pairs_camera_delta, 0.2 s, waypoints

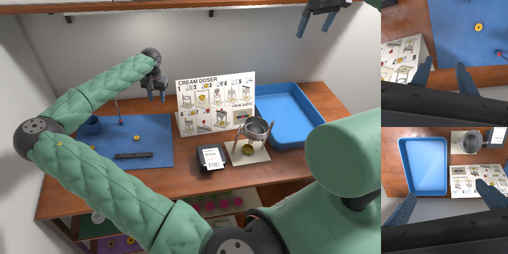R 438 -344 866, -4 66 75, -91 29 -30, 110. L -153 -127 1106, 2 68 74, -97 -16 18, 44. Base. Camera 1004, 4 -66 -75

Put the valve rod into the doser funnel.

R: position x=+0 y=+0 z=+0 rotation rx=+0.1 ry=+0.0 rz=+0.0 | L: position x=-52 y=-7 z=+9 rotation rx=+0.1 ry=-0.7 rz=+0.7
